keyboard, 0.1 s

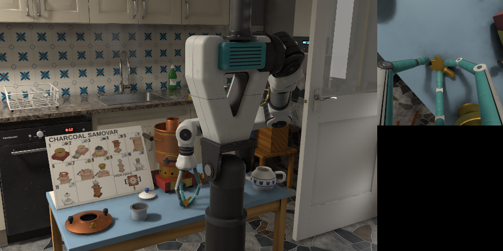R -6 679 1404, 0 100 0, 54 0 84, 29, tips 0 -32 200, 15 7 201, -13 6 201. Base. Camera 698, 0 25 97, 100 -1 0

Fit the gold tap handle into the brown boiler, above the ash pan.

> r4 x15
